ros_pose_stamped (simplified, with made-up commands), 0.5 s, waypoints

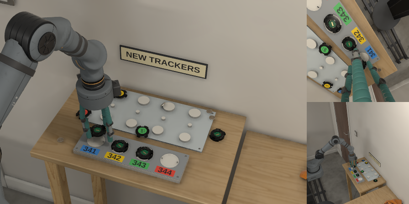R 573 -9 50, 2 -4 -100, -100 -8 -2, 63. Base. Camera -305 -474 1104, 69 23 -69, 33 -94 1
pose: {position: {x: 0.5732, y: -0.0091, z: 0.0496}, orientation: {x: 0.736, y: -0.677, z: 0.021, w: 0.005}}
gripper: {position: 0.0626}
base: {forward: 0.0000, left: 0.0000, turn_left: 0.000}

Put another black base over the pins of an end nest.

pose: {position: {x: 0.5499, y: -0.0018, z: 0.0421}, orientation: {x: 0.525, y: -0.851, z: 0.005, w: 0.037}}
gripper: {position: 0.0600}
